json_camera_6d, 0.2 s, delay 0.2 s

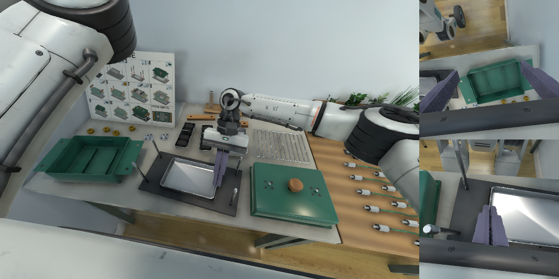R 25 136 487, -16 95 27, -97 -21 16, 2. L -423 32 283, 0 63 77, -99 -12 10, 128. Base. Head 9 51. Camera 1300, 0 -63 -77
{"right": {"position": [0.025, 0.136, 0.487], "rotation": [-0.204, 0.237, -0.950, -0.966, -0.208, 0.156], "gripper": 0.002}, "left": {"position": [-0.423, 0.032, 0.283], "rotation": [-0.159, 0.765, -0.624, -0.987, -0.124, 0.099], "gripper": 0.128}, "base": [0.000, 0.000, 0.000], "head": [0.159, 0.886]}

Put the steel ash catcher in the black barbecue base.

{"right": {"position": [0.026, 0.137, 0.488], "rotation": [-0.205, 0.243, -0.948, -0.966, -0.207, 0.155], "gripper": 0.013}, "left": {"position": [-0.423, 0.032, 0.283], "rotation": [-0.159, 0.765, -0.624, -0.987, -0.125, 0.099], "gripper": 0.128}, "base": [0.000, 0.000, 0.000], "head": [0.159, 0.886]}
